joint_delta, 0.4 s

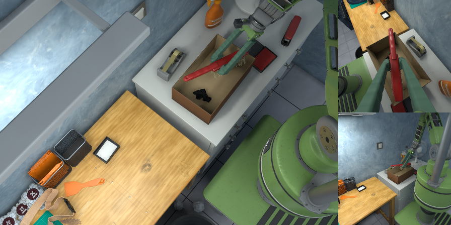R joints 33 41 118 52 40 33, 529 -109 170, 19 47 -86, 93 -37 0, 35. Torso joints 99. Camera 253 527 1454, 22 -26 -94, -77 -64 0

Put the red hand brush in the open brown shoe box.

R500601473581457399465
